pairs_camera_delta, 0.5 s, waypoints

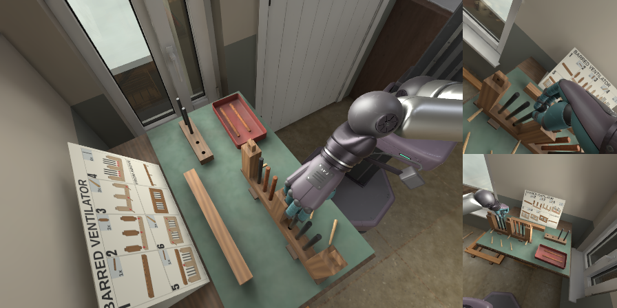R 159 124 496, 2 57 82, -78 52 -34, 3, tips 16 40 124, 21 58 124, 4 58 122, -10 40 66, -21 39 59. Base. Camera 707, -6 -52 -85

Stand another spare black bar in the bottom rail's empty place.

position x=+1 y=+0 z=+1 rotation rx=+0.2 ry=+0.1 rz=-0.1 grip=-3 thumb thumb_x=-1 thumb_y=+8 thumb_z=-3 index index_x=+0 index_y=-3 index_z=-1 middle middle_x=+1 middle_y=-5 middle_z=-3 ring ring_x=+0 ring_y=+0 ring_z=+1 little little_x=+0 little_y=+0 little_z=+0 | base forward=+0 left=+0 turn_left=+0.0
